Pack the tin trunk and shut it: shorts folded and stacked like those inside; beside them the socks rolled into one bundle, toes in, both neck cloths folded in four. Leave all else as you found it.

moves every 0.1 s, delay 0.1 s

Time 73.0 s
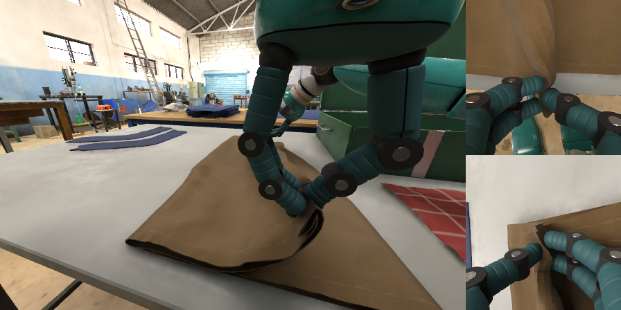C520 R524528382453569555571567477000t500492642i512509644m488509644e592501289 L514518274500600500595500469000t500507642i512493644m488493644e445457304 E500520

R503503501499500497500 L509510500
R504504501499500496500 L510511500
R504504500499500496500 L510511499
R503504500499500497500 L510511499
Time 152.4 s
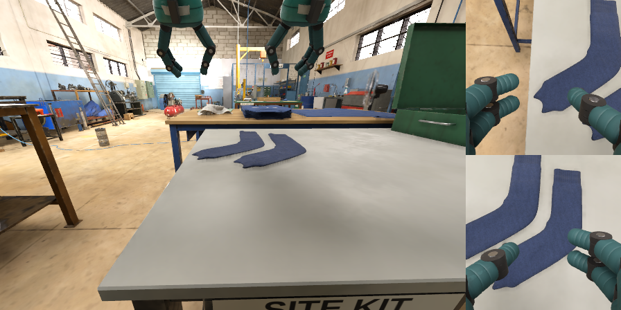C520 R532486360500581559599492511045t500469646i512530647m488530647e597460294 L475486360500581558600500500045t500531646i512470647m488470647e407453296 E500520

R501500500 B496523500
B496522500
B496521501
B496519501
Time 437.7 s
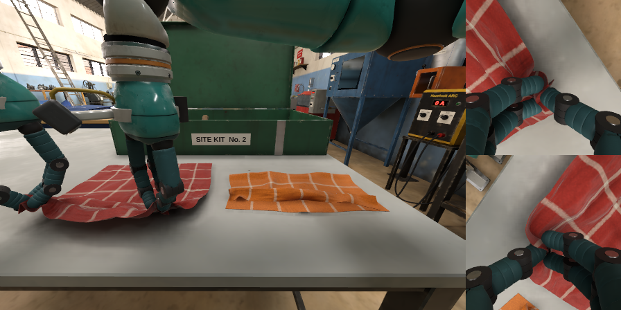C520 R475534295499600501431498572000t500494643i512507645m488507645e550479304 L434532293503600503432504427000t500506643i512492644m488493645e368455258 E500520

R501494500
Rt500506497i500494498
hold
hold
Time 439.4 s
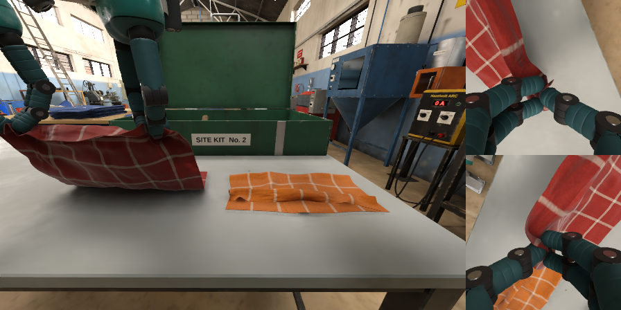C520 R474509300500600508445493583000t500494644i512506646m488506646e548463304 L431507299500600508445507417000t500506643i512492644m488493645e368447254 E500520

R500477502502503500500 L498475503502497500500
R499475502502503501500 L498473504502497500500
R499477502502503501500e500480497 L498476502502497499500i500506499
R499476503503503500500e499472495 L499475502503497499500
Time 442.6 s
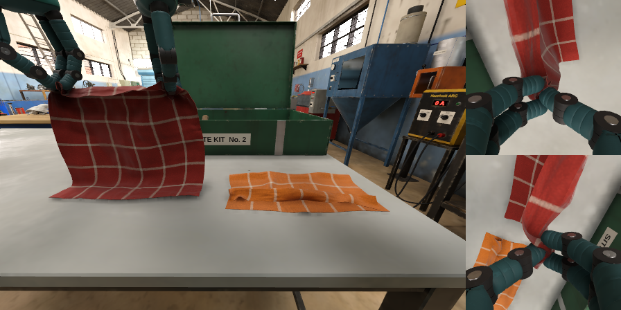C520 R473498322500599515459486590000t500494644i512506646m488506646e547446302 L429497321500599516467515407000t500505643i512493645m488497644e372447263 E500520

R500516517499500500500 L500517518499499500500e506503511
R500516517499500500500 L499517518499499500500e507504512
R500517517499500500500 L500516518
R500517518499500501500 L500517518499499500500
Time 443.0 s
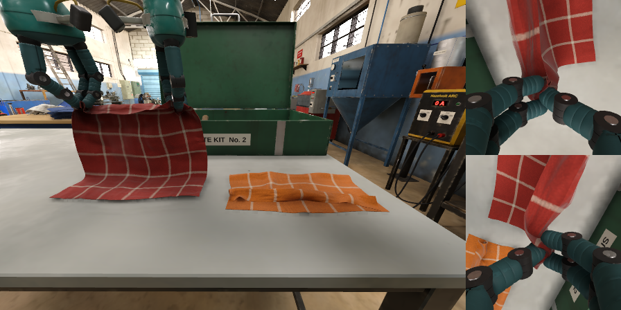C520 R473505330501599514459488590000t500494644i512506646m488506646e546451303 L429504329500599513469513406000t500505643i512493645m488497644e375450268 E500520

R500517518499500501500 L499518518499499500500
R500516517499500500500 L500517518499500500500
R500516516499500500500 L500516517499500500500
R500513514499500500500 L500513514499499500500
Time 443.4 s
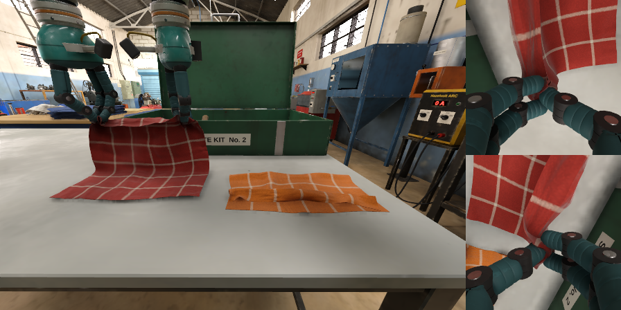C520 R473513337500599512459489591000t500494644i512506646m488506646e543456303 L429512337500599511469511405000t500505643i512493645m488497644e378454274 E500520

R500509510e496502499 L500510511
R500504505
L500502501
R500500500
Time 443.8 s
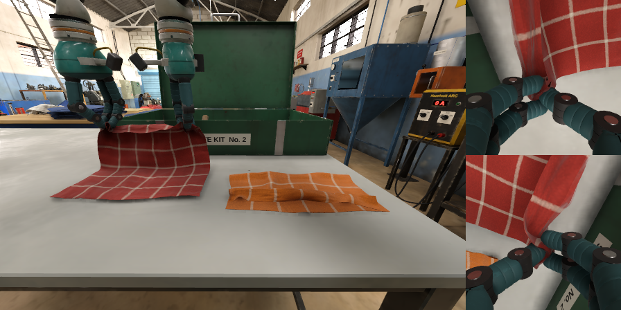C520 R473516341500599511459490591000t500494644i512506646m488506646e541458303 L429515340500599511470510405000t500505643i512493645m488497644e380456277 E500520

hold
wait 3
R500503496499499500500 L500503497499501500500
R500506492499498500500 L500506493499503500500
R501510488499497500500 L500510488499504500500
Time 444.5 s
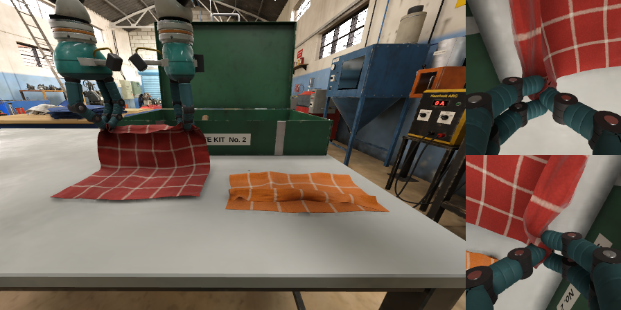C520 R473516340500599511459490591000t500494644i512506646m488506646e541458303 L429516340500599510470510405000t500505643i512493645m488497644e380456277 E500520

R501512486499497499500 L500513484499505500500
R501514483498496499500 L501514482498506501500
R500513482498496500500 L500513482498506501500
R500512483498495500500 L500512483498506500500
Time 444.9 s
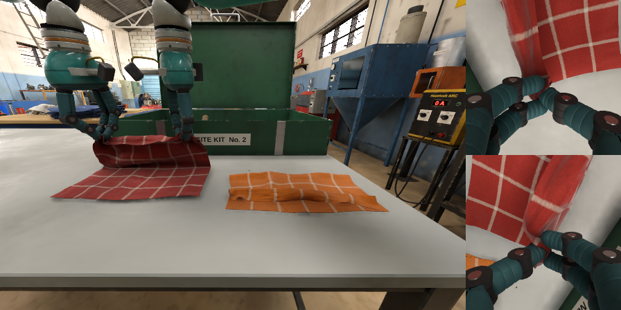C520 R474521334500600509454492589000t500494644i512506646m488506646e544461304 L429521334500600509463508408000t500505643i512493645m488498644e378457274 E500520

R501512483498495500500 L501512482498506500500
R501512483498495500500 L501513482498506500500
R501513483498495499500 L501513483497506500500
R500515484497494499500 L500514484497507501500
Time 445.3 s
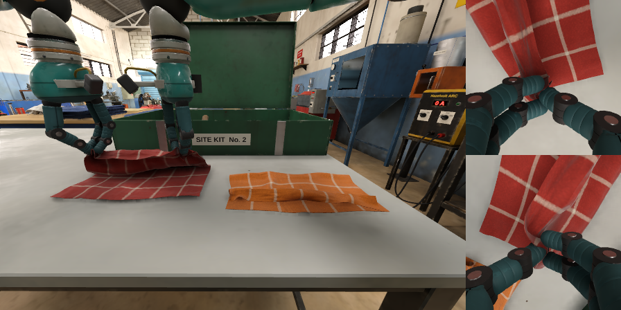C520 R474526326500600506448495585000t500494644i512506646m488506646e546464304 L429526326500600506454505411000t500505643i512493645m488498644e375458271 E500520

R500516485497494500500e502506500 L500515485498509501500e496500497
R500516487498493500500 L500517486498510500500
R500516489498492500500 L500517488498509499500m500503499
R500515491499492501500 L500516490498508499500
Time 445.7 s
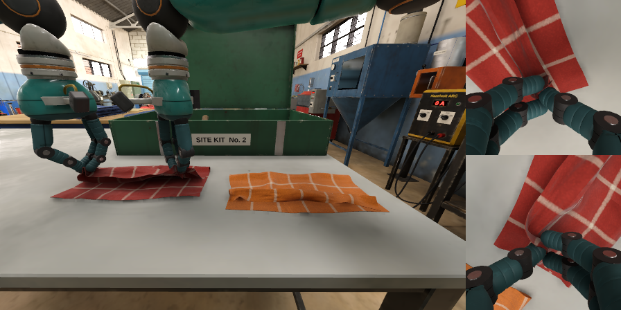C520 R474533320500600503440498580000t500494644i512506646m488506646e547467304 L429533319500600503443502418000t500505643i512493645m488498644e374459269 E500520

R500511495500494501500 L500511494499507499500
R501506498500496501500 L500506497
hold
R500500500500500500500
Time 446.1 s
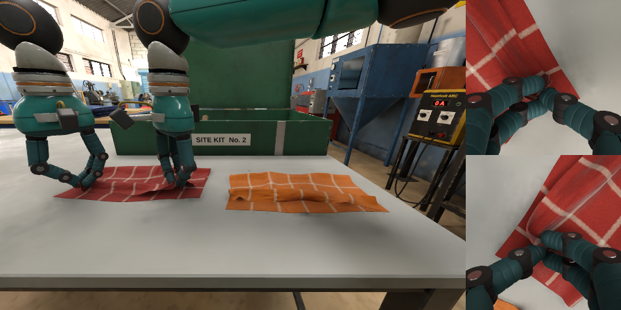C520 R474538317499600501433498574000t500494644i512506646m488506646e548470304 L429538316501600501436502423000t500505643i512493645m488498644e373461268 E500520

hold
hold
hold
R501500497 L500501498
R501501494 L499502495
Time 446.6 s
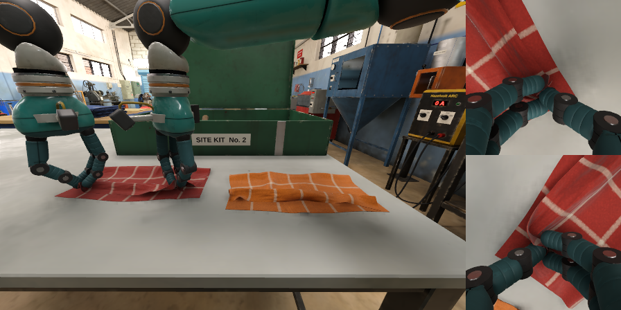C520 R474538317499600501433498574000t500494644i512506646m488506646e548470304 L429538316501600501436502423000t500505643i512493645m488498644e373461268 E500520

R502503494t500505498i500496498m500496498 L498503493t500495498i500505498m500501500
R503503495t500498500i500502500m500502499 L497503494t500503501i500499500m500494502
R503503496t500493502i500506501m500506501 L497503495501500500500t500508502i500495501m500490503
R503503497t500492502i500506501m500506501 L497502496t500509502i500494501
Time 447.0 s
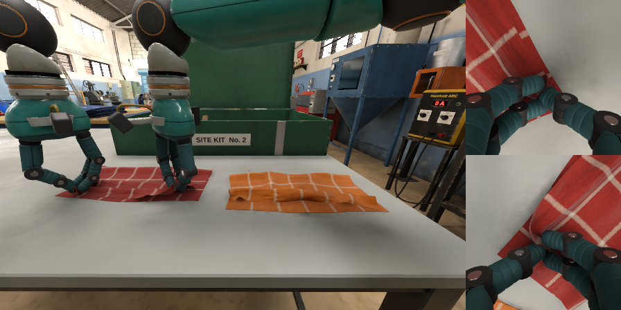C520 R475539315499600502433498574000t500493644i512507646m488507646e549471304 L429539314501600501436502423000t500505643i512492645m488497644e372461267 E500520

R503502497t500491502i500508501m500508501 L498501497t500510501i500493501m500491501
R503501497t500496500i500504500m500505500 L498501498t500505501
R502500498t500494500i500506500m500506500 L498501498t500505500i500495500m500491500
R502500498i500503500m500503500 L498500498t500504500i500495500m500491500
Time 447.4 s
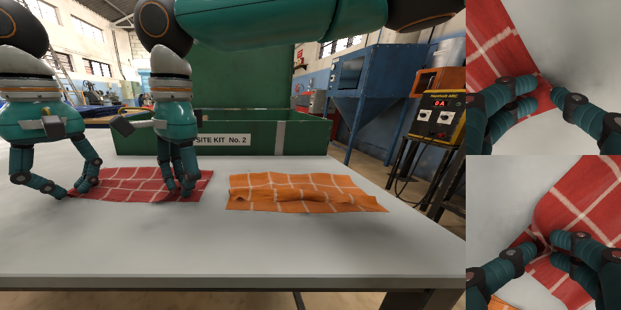C520 R476540313499600502433498574013t500485646i512514647m488514647e551471304 L428539312501600502436502423012t500516645i512486646m488487646e371461265 E500520

R502500498t500493500i500506500m500505500 L498500498t500505500i500493500m500489501
R502500497t500496500i500504500 L498500498t500504500i500493500m500491500
R502500497t500495500i500506500m500506500 L498500498t500505500m500491500
R502499498i500504500 L498500497t500505500i500496500m500492500
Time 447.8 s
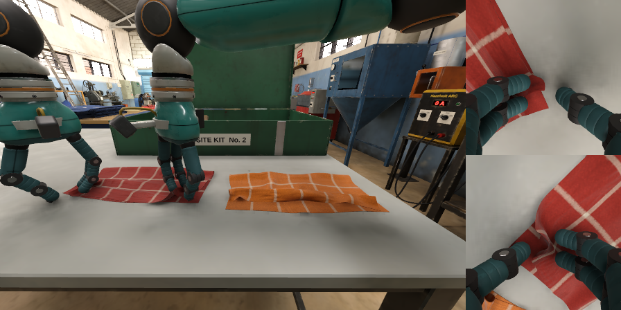C520 R477540312499600501433498574024t500479645i512520647m488519646e551471304 L427539311501600502436502423026t500521645i512479646m488477646e370460264 E500520

R502495499t500496500i500504500m500504500 L498496498
R501490499t500497500i500503500m500504500 L499491498t500503500i500498500
R501486499 L499487499m500501500
R501485499 L499485499499500500500m500504500
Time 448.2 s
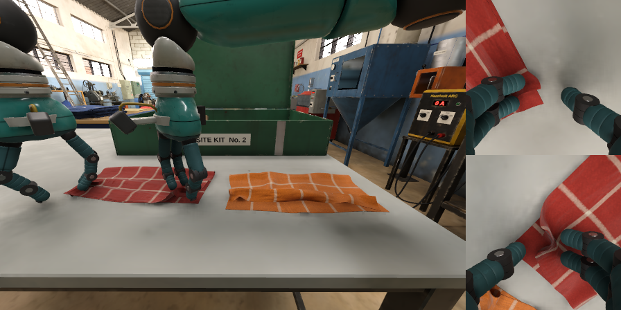C520 R478538312499600501433498574033t500474646i512524647m488524647e552470305 L426537310501600502436502423036t500526645i512475646m488470646e370459263 E500520

R500484499i500501500 L500485500
R500484500499500499500 L500485500499500501500m500503500
R500485500 L500485500
R499486500e498489500 L500485500
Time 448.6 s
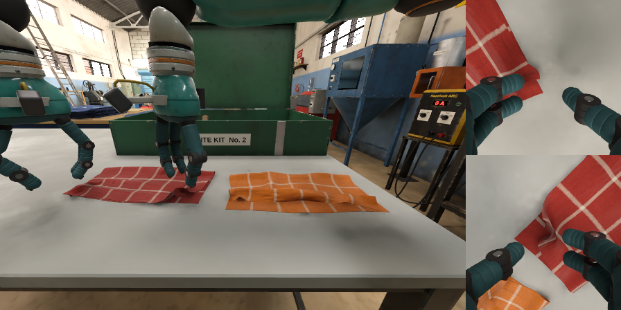C520 R478531311499600501433499574036t500473646i512526647m488526647e553467305 L426531310501600501436501423036t500527645i512474646m488473646e369457262 E500520

R500488500 L500488500499500500500
R500491500499500499500 L500491500
R500495500
R500498500500500500500 L500499500
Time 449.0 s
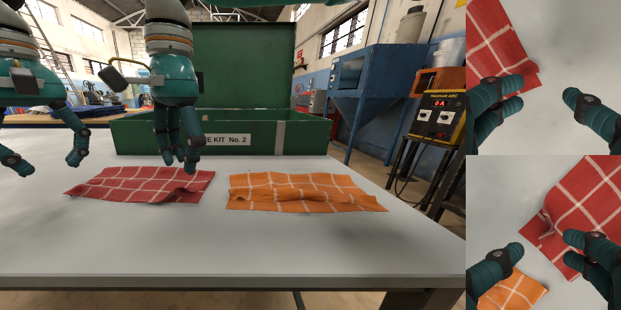C520 R478526311500600500433500574036t500473646i512526647m488526647e552463305 L426526310500600500436500423035t500527645i512474646m488474646e370455262 E500520

R500500500
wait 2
L500500500
R502500500500499500500 L500500501500498501500t500501500
R507500500500498500500 L501500501500495501500
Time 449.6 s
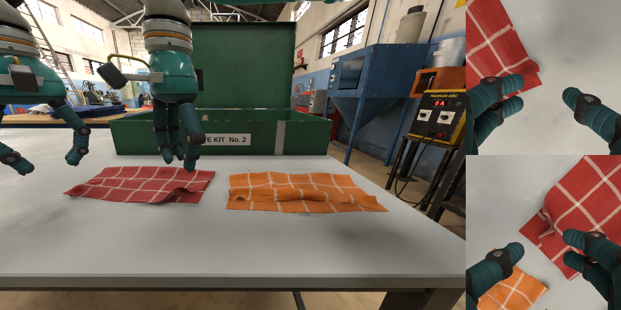C520 R478525311500600500433500574036t500473646i512526647m488526647e552463305 L426525310500600500436500423035t500527645i512474646m488474646e370455262 E500520

R513499501500496500500t500499500 L501499503500490500500
R518499502500494500500 L501499504500486500500
R520498501500493500500 L501499504500484500500i500499500e502498503
R521498501500493500500 L501500504501484500500e503496503
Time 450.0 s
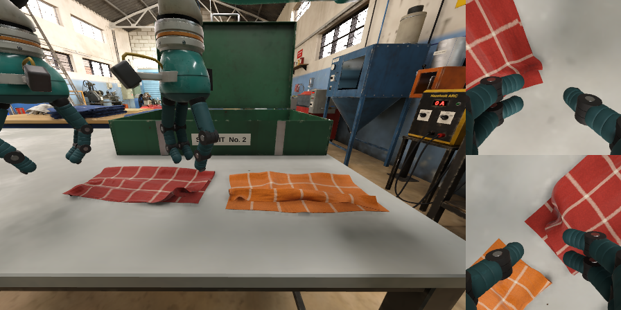C520 R483525312500600500429500570036t500473646i512526647m488526647e557463305 L426525311500600500447500415036t500527645i512474646m488474646e370455263 E500520

R521498501500493500500i500501500m500501500 L501500505501484500500e502499503
R522500501500493500500 L501499504500483500500
R521498502500493500500 L501498504500483500500t500501500i500499500m500499500
R521499502500493499500 L501500504500484500500
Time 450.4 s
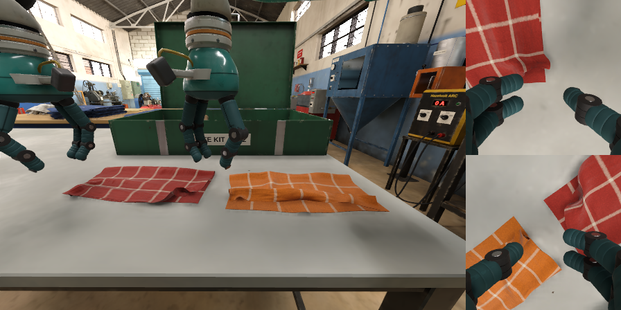C520 R492524312500600500422499562037t500472646i512526647m488527647e567462304 L426525313500600500469500405037t500527645i512474646m488474646e371455264 E500520

R521498501500493499500t500499500i500501500 L501500504500484500500
R522499501500493500500 L501499504500483500500
R522499501500493500500 L501499505500483500500
R521499502500493500500e518496495 L501499505500483500500
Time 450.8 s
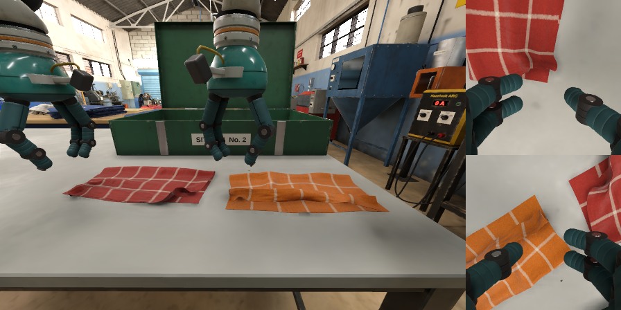C520 R501524313500600500416500554038t500472646i512527647m488527647e575462303 L427525315500600500494500400038t500528645i512473647m488473646e372455265 E500520

R521499502500493500500t500499500i500501500m500501500e519495494 L501499504500484500500
R521499501500493500500 L501499504501484500500
R521499501500493500500 L501500504501484501500t500501500i500499500m500499500
R521500501500493499500 L501500504500483501500
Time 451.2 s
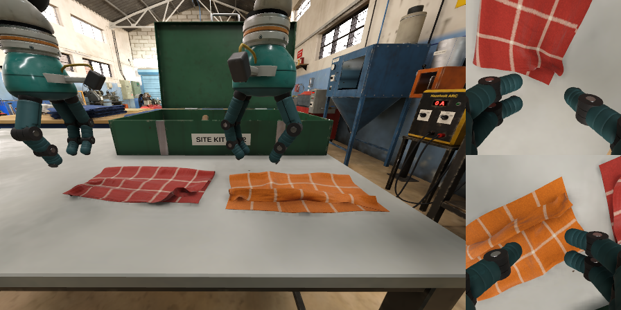C520 R510523313500600500410499544040t500471646i512528647m488527647e584461300 L427524317500600500519500402038t500528645i512473647m488473646e372456267 E500520

R522500502500494500500m500501500 L501501504500483500500
R521500501500494500500 L501501504500484500500
R521501501500494500500 L501502504501484500500e503499503
R521502501500494500500 L501502504501483500500e502497502
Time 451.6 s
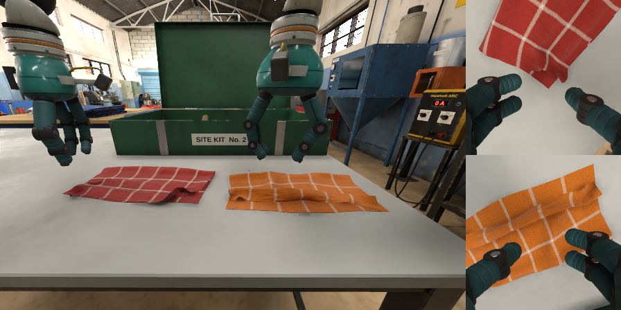C520 R520523314499600500406499535040t500471646i512528647m488528647e593461297 L428525319500600500542500409040t500529645i512472647m488472646e373456268 E500520

R522501501500494500500t500499500i500501500 L501502503500483501500
R522501501500494500500 L501502503500484501500
R521501501500494500500 L501502503501484500500t500501500i500499500m500499500
R521501501500493500500 L501502503501483500500
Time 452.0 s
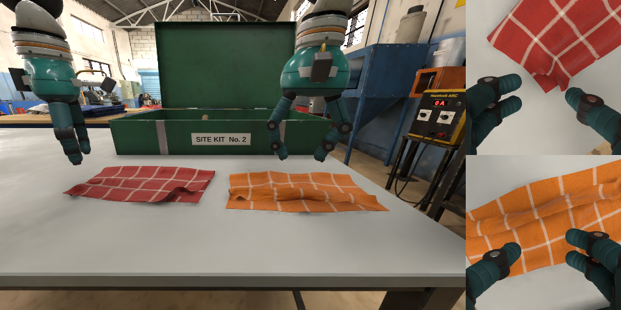C520 R529523314499600500404499527041t500470646i512529647m488528647e601460292 L428525320499600500563501423040t500529646i512472647m488472646e374456270 E500520

R521501501500493500500m500501500 L501502503500483501500
R522502501500494500500e516494487 L501503504500484501500
R522502501500494500500e515495487 L501503504501484501500i500499500m500499500
R520501501500494500500 L501502503501484500500
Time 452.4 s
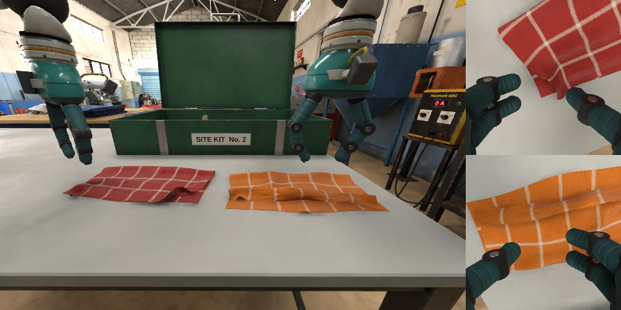C520 R538524315499600500401499517042t500470646i512529647m488529647e608460287 L429526322498600500581501441042t500530646i512471647m488471646e375457271 E500520

R520503500500494500500t500499500i500501500m500501500 L501502503500483500500
R520503501500494500500 L502502503500483500500
R520506501500494500500 L502503503500484501500t500501500
R519507501500494500500 L501502503501484501500
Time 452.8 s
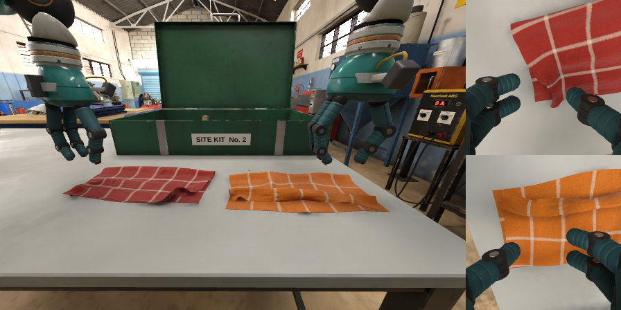C520 R547525315499600500400499508043t500469646i512529647m488530647e614459281 L429527323498600500593502463042t500530646i512471647m488471646e376458272 E500520

R516507500500495500500 L500502503501485500500
R512507500500497500500 L500502502500489500500
R507506500500498499500 L500501502500493500500
hold
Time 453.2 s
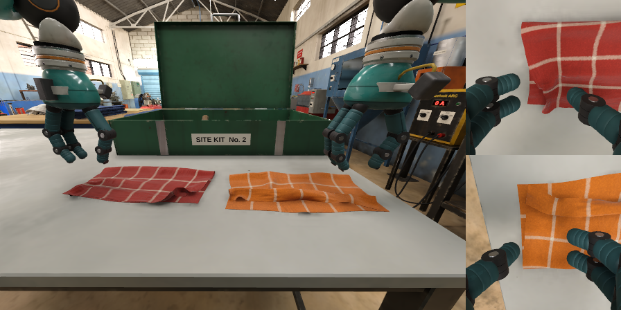C520 R554528315498600500400498501044t500469646i512530647m488530647e618460277 L429528324498600500599502484043t500531646i512471647m488471646e377458273 E500520

hold
hold
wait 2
L500500499
hold
